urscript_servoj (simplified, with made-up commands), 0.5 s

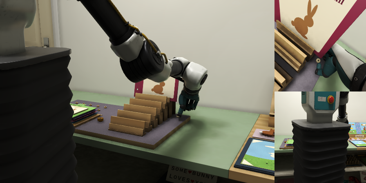R joints 23 28 59 50 -52 -16, 529 -415 28, 1 26 -96, 100 -4 0, 16, tips 17 25 107, 17 69 108, 7 44 75, -10 40 66, -21 39 60. Torso joints 432. Base. Camera -653 -498 400, 95 21 -23, 21 -98 -1
servoj([0.3943, 0.4827, 1.0301, 0.8702, -0.9047, -0.2797])
rq_move(212)
set_thumb([0.017, 0.025, 0.107])
set_index([0.017, 0.069, 0.108])
set_middle([0.007, 0.044, 0.075])
set_ring([-0.010, 0.040, 0.066])
set_little([-0.021, 0.039, 0.060])
set_torso([0.432])
set_base([0.000, 0.000, 0.0000])

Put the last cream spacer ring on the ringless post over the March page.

servoj([0.4109, 0.4606, 0.9754, 0.8682, -0.8735, -0.3147])
rq_move(216)
set_thumb([0.017, 0.028, 0.107])
set_index([0.018, 0.066, 0.108])
set_middle([0.007, 0.044, 0.074])
